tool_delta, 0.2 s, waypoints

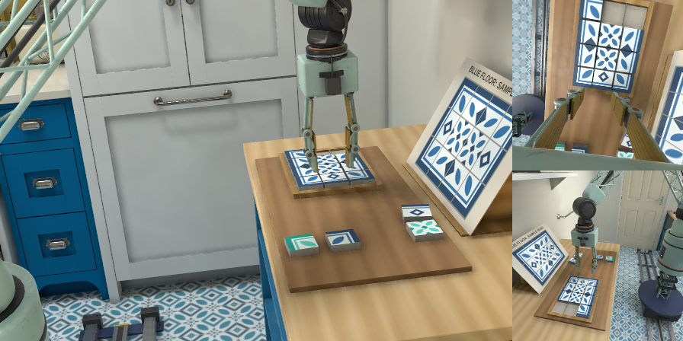R 130 565 1424, 1 100 2, 99 -1 11, 69. Camera 667, -3 38 93, 100 8 0

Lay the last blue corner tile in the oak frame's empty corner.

R450493498501498500500
